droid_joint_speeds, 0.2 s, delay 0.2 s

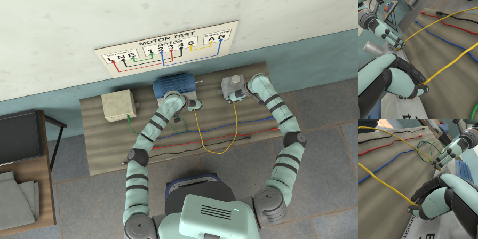R joints 52 51 -43 66 131 -91 -51, 532 -269 64, 0 0 -100, -1 100 0, 8, tips 13 29 104, 17 50 105, 3 49 105. L joints 67 11 -47 55 100 -78 -27, 531 -72 64, 0 0 -100, 0 100 0, 6, tips 13 -31 105, 17 -48 105, 3 -50 105. Torso joints 279. Base. Camera 196 33 1485, 21 -1 -98, -20 -98 -3

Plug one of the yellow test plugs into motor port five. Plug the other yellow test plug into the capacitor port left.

[0.08, -0.08, -0.01, -0.21, 0.02, -0.07, -0.06, 0.97, -0.004, -0.005, 0.004, 0.000, 0.002, -0.001, 0.000, 0.000, 0.000, 0.07, -0.07, 0.05, -0.25, 0.05, -0.02, -0.16, 1.00, 0.000, -0.008, -0.004, 0.000, 0.000, 0.000, 0.000, 0.006, -0.004, 0.000, 0.000, 0.000, 0.00]
